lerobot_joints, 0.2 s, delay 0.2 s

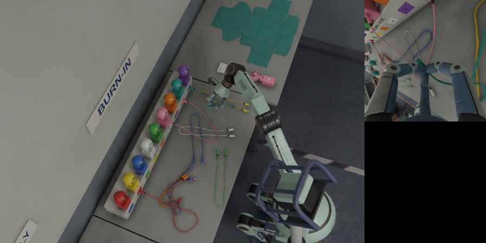R joints 45 38 52 47 93 85, 546 -293 99, 32 55 -77, -58 -53 -62, 1, tips 0 -6 130, 9 4 133, -9 3 133. Torso joints 53. Base. Camera 211 709 1868, 22 -42 -88, -92 -40 -4
{"j1.pos": 45.4, "j2.pos": 37.9, "j3.pos": 52.1, "j4.pos": 47.5, "j5.pos": 92.6, "j6.pos": 85.3, "grip.pos": 1, "thumb_x.pos": 0.0, "thumb_y.pos": -6.4, "thumb_z.pos": 130.1, "index_x.pos": 8.8, "index_y.pos": 3.7, "index_z.pos": 133.2, "middle_x.pos": -8.9, "middle_y.pos": 3.5, "middle_z.pos": 133.4, "t1.pos": 53.0, "forward.pos": 0.0, "left.pos": 0.0, "turn_left.pos": 0.0}

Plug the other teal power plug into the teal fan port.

{"j1.pos": 45.2, "j2.pos": 36.9, "j3.pos": 54.4, "j4.pos": 53.1, "j5.pos": 86.4, "j6.pos": 99.9, "grip.pos": 0, "thumb_x.pos": 0.0, "thumb_y.pos": -3.4, "thumb_z.pos": 128.9, "index_x.pos": -2.1, "index_y.pos": -1.2, "index_z.pos": 125.1, "middle_x.pos": 2.1, "middle_y.pos": -1.5, "middle_z.pos": 125.2, "t1.pos": 53.0, "forward.pos": 0.0, "left.pos": 0.0, "turn_left.pos": 0.0}
